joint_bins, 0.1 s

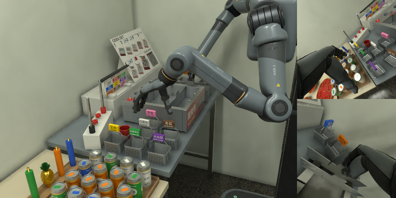R joints 64 66 -108 100 50 -74 152, 510 -396 110, -1 -1 -100, 10 -100 1, 10, tips 17 33 124, 25 59 125, 6 61 125, -13 40 67. L joints -17 22 25 136 37 -88 -4, 397 428 288, 0 0 -100, -100 0 0, 96, tips 17 13 122, 29 -106 123, 6 -107 125, -18 -107 121. Torso joints 787. Base. Camera 3 1278 741, 40 -82 -40, -91 -42 -5

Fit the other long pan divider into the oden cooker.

127 127 128 127 128 128 128 1 128 129 128 128 126 127 128 125 128 128 128 128 128 128 128 128 128 128 128 255 128 128 128 128 128 128 128 128 128 128 128 128 128 128 128 128
